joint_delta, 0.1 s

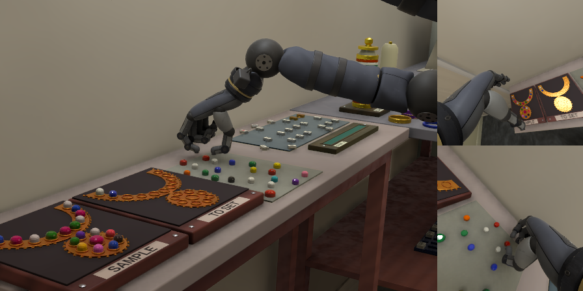R joints 49 44 -36 74 49 -65 11, 672 -375 9, 0 1 -100, 100 4 0, 11, tips 17 28 107, 17 65 108, 7 44 74, -10 41 66, -22 39 59. L joints 108 11 -70 71 67 -99 55, 611 11 365, 0 0 -100, -100 0 0, 96, tips 15 12 123, 21 -106 124, 4 -106 125, -13 -107 122, -28 -104 102. Torso joints 665. Camera 264 829 360, 29 -92 -25, -95 -31 4

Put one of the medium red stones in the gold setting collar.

R500499500499499500499497t500504500i500496500m500500499r500500500l501500500
